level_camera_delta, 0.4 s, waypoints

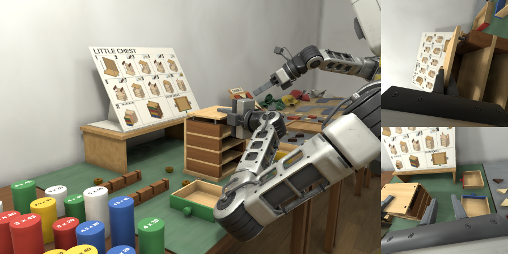R 242 143 1136, -76 58 30, 37 0 93, 34. L 98 190 977, -56 0 83, 0 100 1, 5. Base. Camera 383, 0 23 97, 100 0 0

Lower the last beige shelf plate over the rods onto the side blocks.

R500500500500500500500 L500515500500500500495 B500500500
